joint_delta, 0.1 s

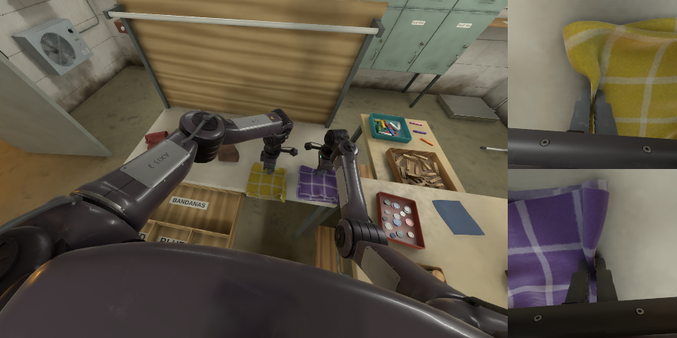R joints 34 -1 0 56 -16 -94 -73, 601 -195 815, -7 0 -100, 100 -1 -7, 8. L joints 77 -5 -113 37 -69 12 44, 563 29 814, -7 0 -100, -100 3 7, 5. Torso joints 779. Base. Head 12 56. Camera 125 13 1478, 54 11 -83, 20 -98 0

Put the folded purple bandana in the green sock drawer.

R489498504524496492501498 L507515508532500484508499
